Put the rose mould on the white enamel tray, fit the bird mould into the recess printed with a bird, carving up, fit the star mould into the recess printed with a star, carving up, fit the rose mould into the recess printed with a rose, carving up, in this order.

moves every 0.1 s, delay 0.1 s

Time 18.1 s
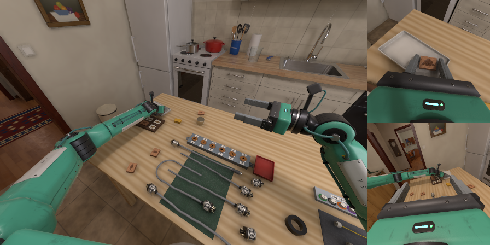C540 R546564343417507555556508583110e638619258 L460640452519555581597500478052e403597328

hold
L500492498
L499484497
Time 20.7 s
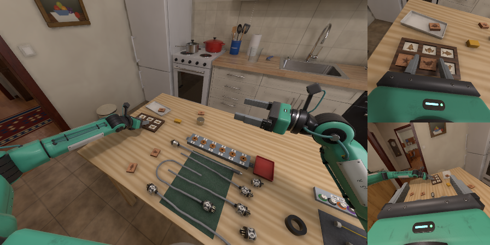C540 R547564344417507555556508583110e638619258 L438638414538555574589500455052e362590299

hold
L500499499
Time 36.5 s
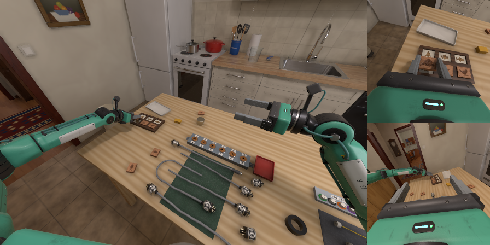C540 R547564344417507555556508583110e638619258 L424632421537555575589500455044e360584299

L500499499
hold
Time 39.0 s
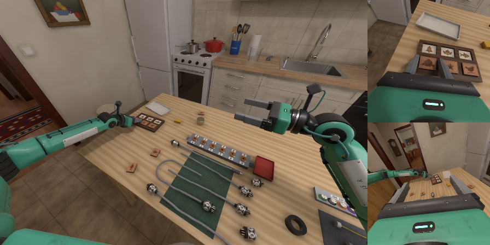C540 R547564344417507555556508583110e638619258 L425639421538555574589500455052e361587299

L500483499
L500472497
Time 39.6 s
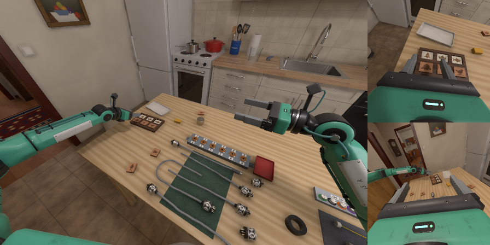C540 R547564344417507555556508583110e638619258 L423624418538555575589500455073e358581296

L491471480500501500518
L493479485
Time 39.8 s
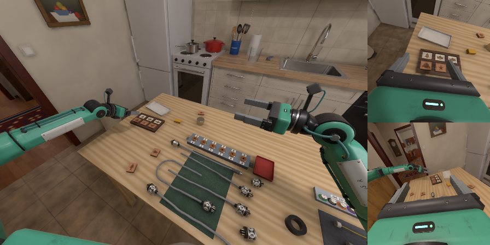C540 R547564344417507555555508583110e638619258 L421617414538555574589500454101e354578292

L496486490
L499493495
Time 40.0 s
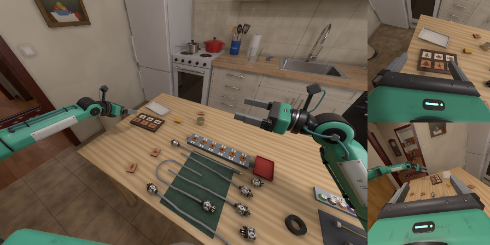C540 R547564344417507555556508583110e638619259 L420612411538555574589501454110e352575289

hold
L500499499
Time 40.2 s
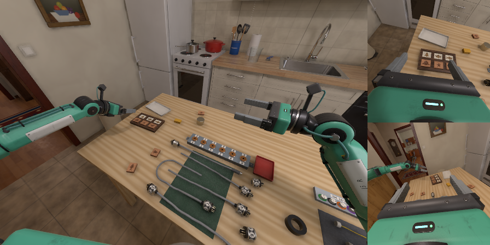C540 R547564344417507555556508583110e638619259 L419610410538555574589501454110e352575288

hold
hold
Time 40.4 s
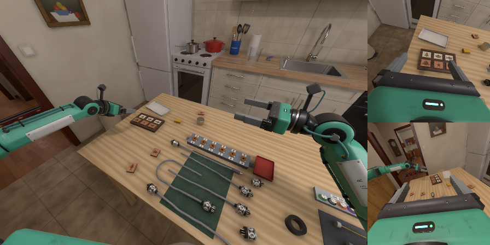C540 R547564344417507555556508583110e638619258 L419610410538555574589500454110e351575288

hold
hold
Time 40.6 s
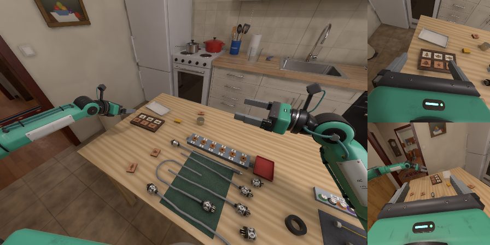C540 R547564344417507555556508583110e638619259 L419610410538555574589500454110e351574288

hold
hold
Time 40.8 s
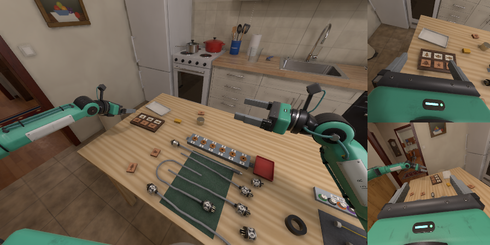C540 R547564344417507555556508583110e638619258 L419610410538555574589500454110e351574288

hold
hold
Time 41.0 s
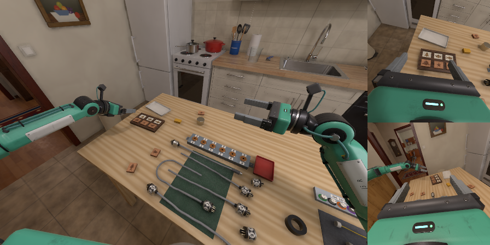C540 R547564344417507555556508583110e638619258 L419610410538555574589500454110e351574288

done
